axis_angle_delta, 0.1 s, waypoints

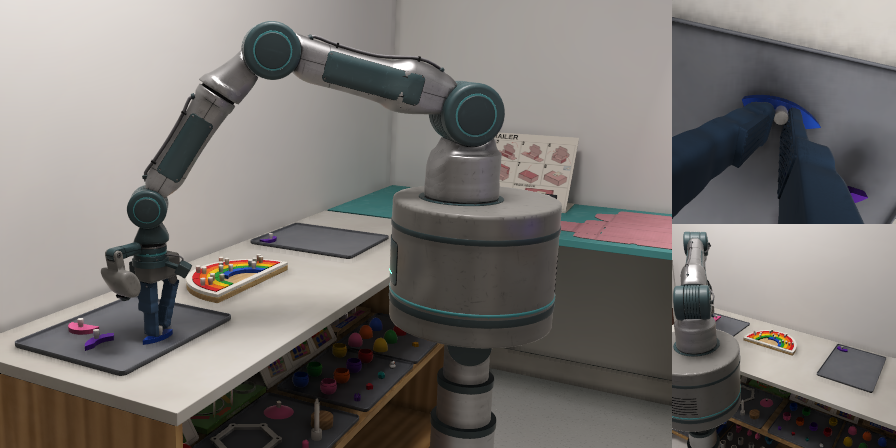R 631 183 786, -1 0 -100, 43 90 0, 11. Base. Camera 113 1530 1332, 11 -97 -23, -99 -12 2

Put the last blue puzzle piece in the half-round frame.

position: 0.0 0.0 4.0; rotation: -0.37 -0.49 -0.79 0.4; gripper: 0.8
base: 0.0 0.0 0.0
